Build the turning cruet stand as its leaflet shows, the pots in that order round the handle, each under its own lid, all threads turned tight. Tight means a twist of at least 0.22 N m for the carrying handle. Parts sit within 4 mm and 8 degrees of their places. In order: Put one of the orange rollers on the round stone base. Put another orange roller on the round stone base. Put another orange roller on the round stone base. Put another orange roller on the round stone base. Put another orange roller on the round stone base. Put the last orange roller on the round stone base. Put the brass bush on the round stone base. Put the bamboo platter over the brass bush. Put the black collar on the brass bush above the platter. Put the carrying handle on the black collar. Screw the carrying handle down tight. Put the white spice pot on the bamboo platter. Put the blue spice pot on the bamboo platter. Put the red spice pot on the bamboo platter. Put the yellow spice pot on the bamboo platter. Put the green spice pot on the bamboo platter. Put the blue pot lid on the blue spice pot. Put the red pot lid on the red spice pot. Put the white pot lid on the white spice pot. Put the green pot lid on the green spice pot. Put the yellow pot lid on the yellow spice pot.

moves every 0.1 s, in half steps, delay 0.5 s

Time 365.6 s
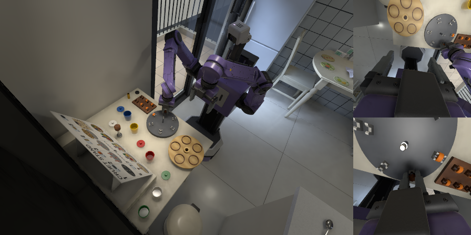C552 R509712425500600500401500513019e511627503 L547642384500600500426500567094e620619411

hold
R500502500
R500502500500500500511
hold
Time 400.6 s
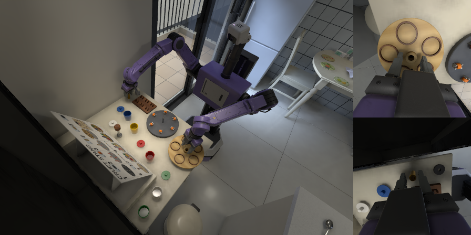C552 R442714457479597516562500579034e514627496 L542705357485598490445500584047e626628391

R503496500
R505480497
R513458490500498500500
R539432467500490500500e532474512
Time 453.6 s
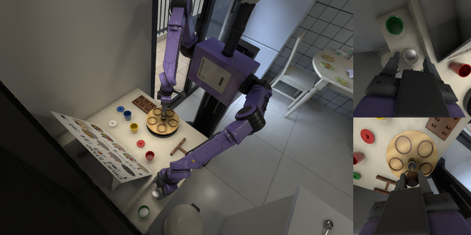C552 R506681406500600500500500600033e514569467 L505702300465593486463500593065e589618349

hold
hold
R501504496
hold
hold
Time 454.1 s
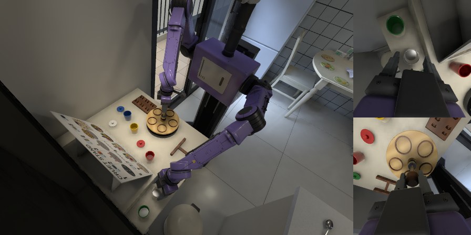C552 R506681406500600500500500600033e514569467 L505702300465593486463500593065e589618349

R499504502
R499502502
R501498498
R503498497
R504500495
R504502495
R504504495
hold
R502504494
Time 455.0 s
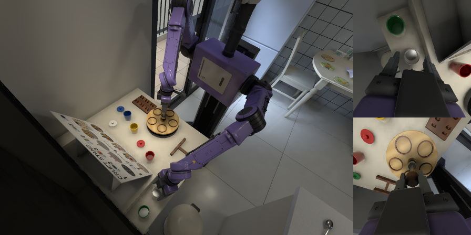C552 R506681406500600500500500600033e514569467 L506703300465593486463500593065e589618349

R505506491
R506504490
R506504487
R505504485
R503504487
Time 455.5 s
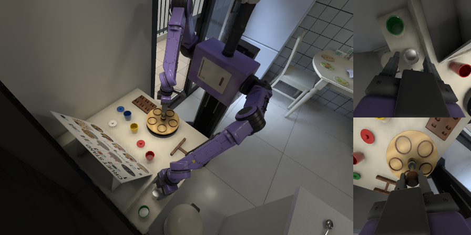C552 R506681406500600500500500600033e514569467 L505702300465593486463500593065e589618349

R502504491
R501504496498500499500
R498504499
R497504503
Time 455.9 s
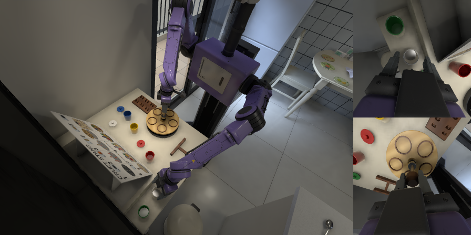C552 R506681406500600500500500600033e515569467 L505702301465593486463500593065e589618349

R498504506
R496504507
R496504507
R498506509
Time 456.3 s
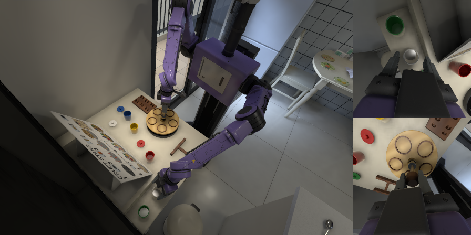C552 R506681406500600500499500600033e514569467 L505702300465593486463500593065e589618349

L497500503
hold
R496506505
R495504506
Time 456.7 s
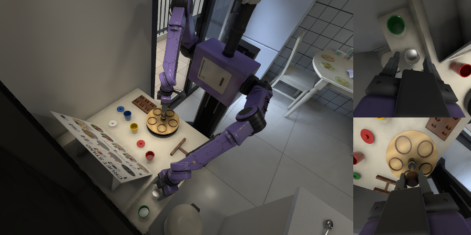C552 R506681406500600500499500600033e514569468 L506703300465593486463500593065e590618349

hold
R493506505 L499498502
R490506505
R489506504
R486506504 L499500502
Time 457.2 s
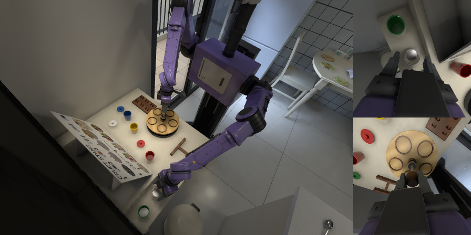C552 R506681406500600500499500600033e514569468 L506703300465593486463500593065e589618349

R489506504
R496500502
hold
hold
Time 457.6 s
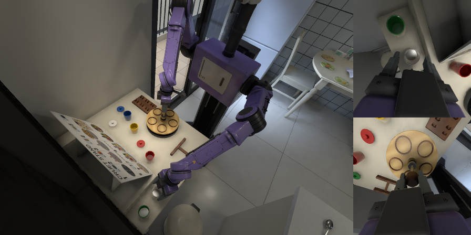C552 R506681406500600500499500600033e514569468 L506702300465593486463500593065e589618349

hold
hold
R496500502500534500500
R496500502500570500500
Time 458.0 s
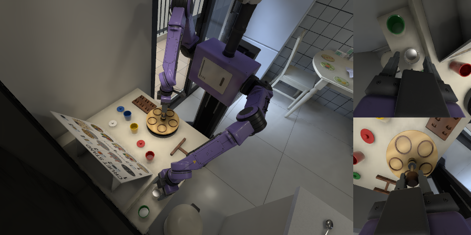C552 R506681406500600500499500600033e514569468 L506703300465593486463500593065e589618349

R496500502500600500500
R496500502500612500500
R494500500500616500500e551498481
R494500500502618501500e540500484
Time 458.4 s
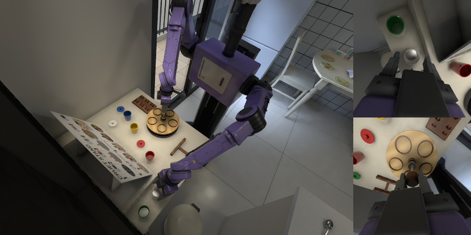C552 R506681406500600500502500600033e514569467 L506702300465593486463500593065e589618349

R494500500502620501500
R494502500503614500512 L497500500
R494502500503586500500
hold
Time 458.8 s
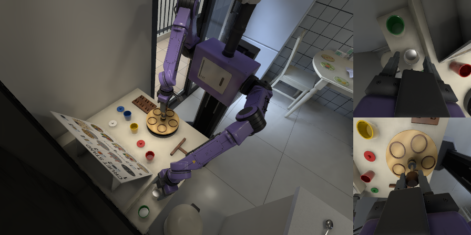C552 R506681406501600499553500585033e523568465 L506702300465593486463500593065e589618349

hold
R500498500499500502500
R502498501499462502500
R500500500500420500500
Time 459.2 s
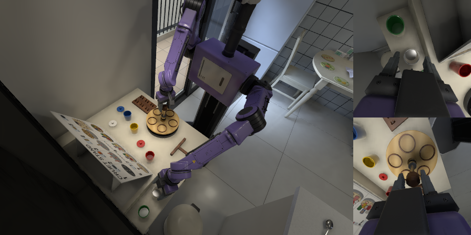C552 R506681406501600500591499540045e529568462 L505702300465593486463500593065e589618349

R500500500500388500500e438498523
R500500500500372500500
R500500500500366500500
R500500500500364500500
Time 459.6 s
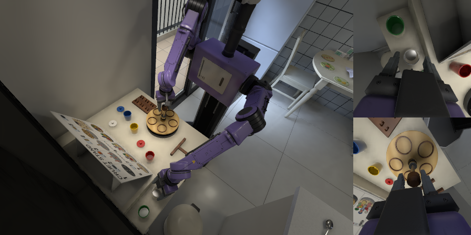C552 R506681406500600500593500536045e530568462 L505702300465593486463500593065e589618349

R500500500499364502500e423514528
R500500500497362500500
R500500500498364499500
R499500502500364500500
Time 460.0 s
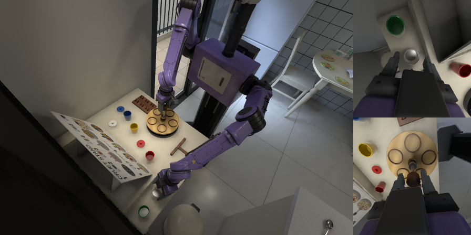C552 R506681406501600500555500584045e520568465 L505703300465593486463500593065e589618349

R500500500500364500500
R500498500499364502500e425536525
R500500500499364502500
R498500499500364500500
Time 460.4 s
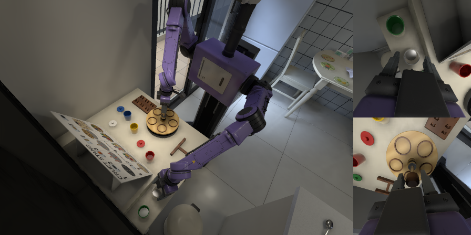C552 R506681406500600500484500599045e508571469 L505703300465593486463500593065e589618349

R497500500500364500500
R498500499500370500500e438548520
R500500500500404500500
R500500500500444500500
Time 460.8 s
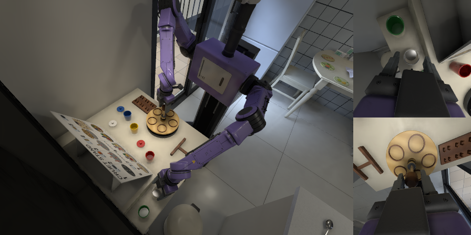C552 R506681406500600500422500563045e497575473 L505702300465593486463500593065e589618349

hold
hold
hold
hold
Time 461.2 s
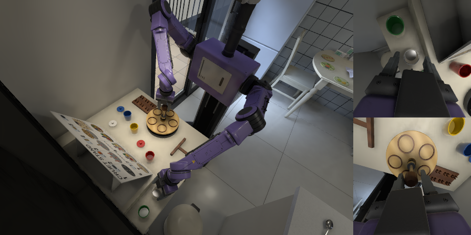C552 R506681406500600500400500499045e488582476 L505703300465593486463500593065e589618349

R500500500500500500460
R500500500500500500460
R500500500500500500460
R494500500500500500490
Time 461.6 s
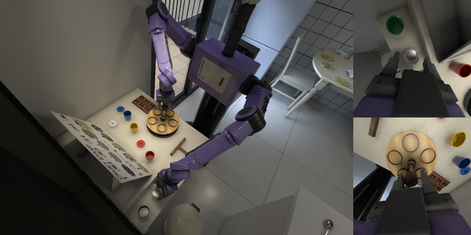C552 R506681406500600500401500489045e486584476 L505702300465593486463500593065e589618349

R494500500500506500490
R494500500500540500490
R494500500500580500500
R494500500500614500500e550460485
R494500500500626500500
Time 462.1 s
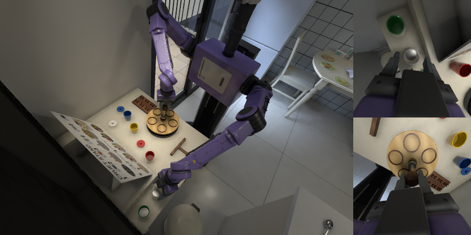C552 R506681406500600500401500489033e486584476 L506702300465593486463500593065e589618349

R494500500500610500500
R494500500500586500500
R494500500500564500500
R494500500500554500500
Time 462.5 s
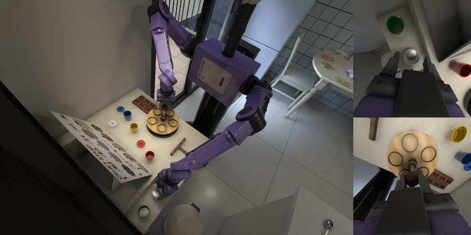C552 R506681406500600500401500511033e491580475 L506702300465593486463500593065e589618349

R494500500500550500500
R494500500500552500500e521490494
R494500500500574500500
R494500500500600500500
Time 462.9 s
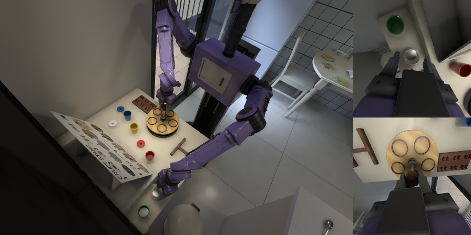C552 R506681406500600500422500562033e498575473 L506702300465593486463500593065e589618349

R493500502501622498500
R493500502500628500500e568478477
R493500502502610501500
R493500502502586501500
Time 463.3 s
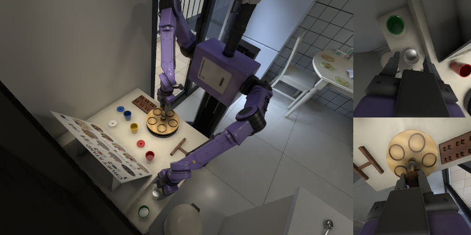C552 R506681406500600500441500581033e502573471 L506702300465593486463500593065e589618349

R493500502502564501500
R493500502502554501500
R493500502502550501500
R493500502502552501500
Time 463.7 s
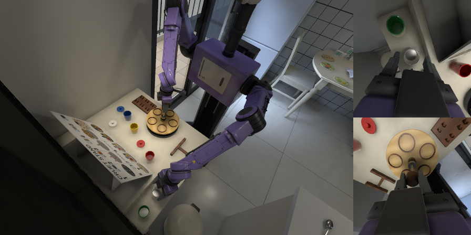C552 R506681406501600500498500600033e512570468 L506702300465593486463500593065e589618349

R493500502502574501500
R493500502503600500500e551496481
R493500502503622500500
R493500502503626500512
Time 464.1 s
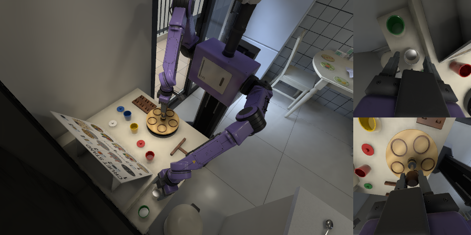C552 R506681406501600499533500594033e517569467 L506702300465593486463500593065e589618349

R493500502503596500500
R496500502502558501500
hold
R500498500502502501500
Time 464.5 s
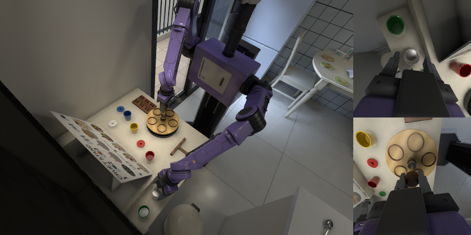C552 R506681406501600499567500574033e524568464 L506702300465593486463500593065e589618349

R500498500500462500500
R500500500500420500500e454498516
R500500500500388500500
R500500500500372500500
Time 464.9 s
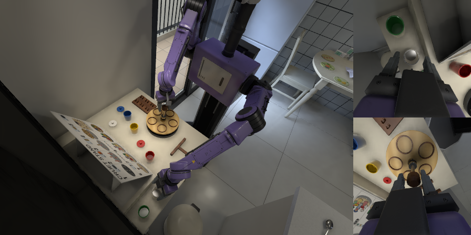C552 R505681406501600500594499534045e530568462 L505703300465593486463500593065e589618349

R500500500500366500500
R500500500498364499500e424510530
R500500500497364500500
R500500500497364500500e421518530
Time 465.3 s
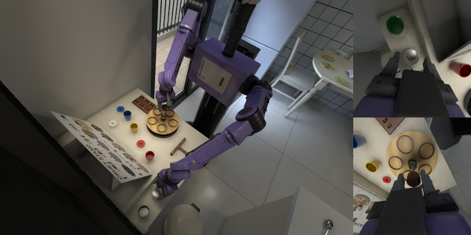C552 R506681406500600500585500553045e526568463 L505702300465593486463500593065e589618349

R500498500499364502500
R500500500500364500500
R500500500500364500500e422532526
R498500499500364500500
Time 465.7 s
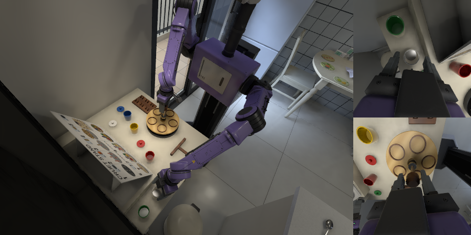C552 R506681406501600500529500596045e515569467 L505703300465593486463500593065e589618349

R497500500499364502500
R497500500499364502500e429544524
R500500500499364502500
R500500500500370500500
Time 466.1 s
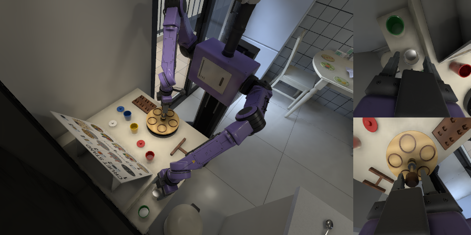C552 R506681406501600500458500591045e503573471 L505702300465593486463500593065e589618349

R500500500500404500500
R499500502500444500500
hold
hold
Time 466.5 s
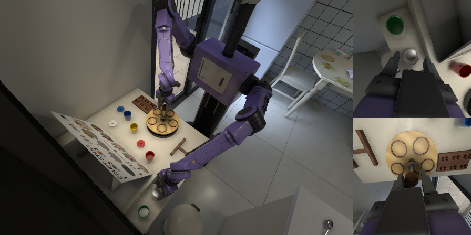C552 R506681406500600500408500540045e492579474 L505702300465593486463500593065e589618349

hold
hold
R500500500500500500460
R500500500500500500460
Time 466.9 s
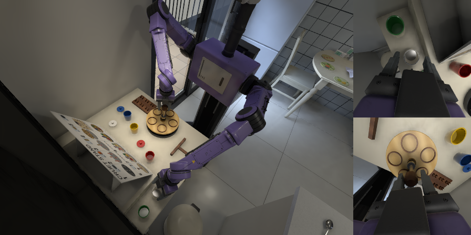C552 R505681406500600500400500491045e487583476 L505703300465593486463500593065e589618349

R496500499500500500467
R494498498500500500500
R494498498500506500500
R494500498500540500500e511490496
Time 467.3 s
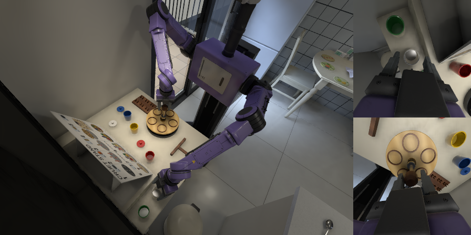C552 R506681406500600500401500489042e487583476 L505702300465593486463500593065e589618349

R494500498500580500500
R494500498500614500500
R494500498500626500500e557458483
R493498499500610500500
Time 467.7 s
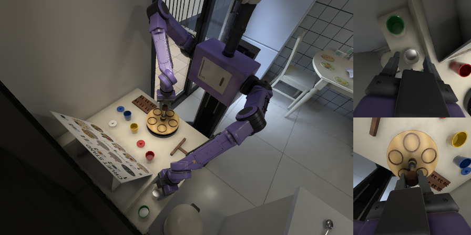C552 R506681407500600500401500489033e487583476 L506702300465593486463500593065e589618349

R493498499500586500500
R493498499500564500500
R493498499500554500500
R493498499500550500500
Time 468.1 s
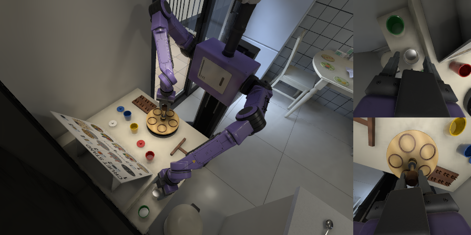C552 R506681406500600500404501528033e493578474 L506702300465593486463500593065e589618349

R493498499500552500500
R493498499500574500500e535484488
R493498499501602498500
R492498501501622498500
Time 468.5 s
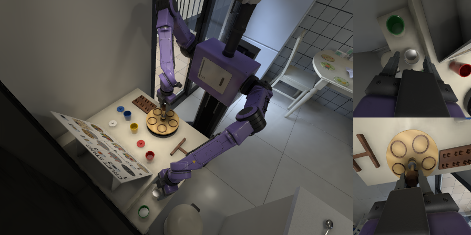C552 R507681406500600500426501567033e499575472 L506702300465593486463500593065e589618349

R492498501500634500500
R492498501502638501500e575480475
R492498501502640501500
R492498501503640503500
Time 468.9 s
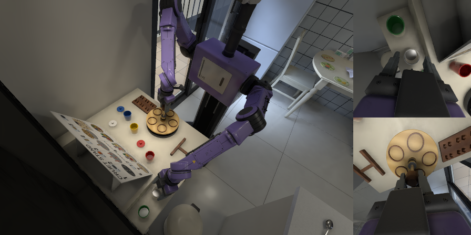C552 R507681406501600500450501587033e504572471 L506702300465593486463500593065e589618349

R490498502503640503500
R492498503503640503500
R492498503503632503512e569500475
R492498503502598501500e550502482
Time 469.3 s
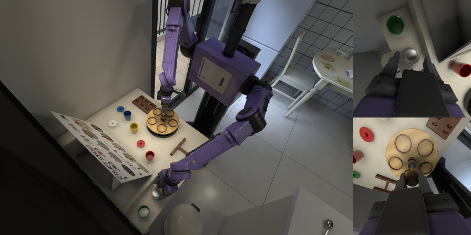C552 R507681406502600499517500599033e515569467 L506702300465593486463500593065e589618349

R496500502502558501500
hold
R500500500502502501500
R500500500500462500500
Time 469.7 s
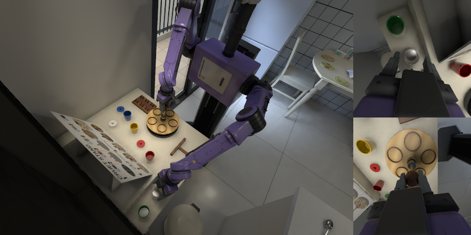C552 R507681406501600499579500562034e526568463 L506703300465593486463500593065e589618349

R499500502500422500500
R499500502500388500500
R500500500500372500500e431502525
R500498500500366500500
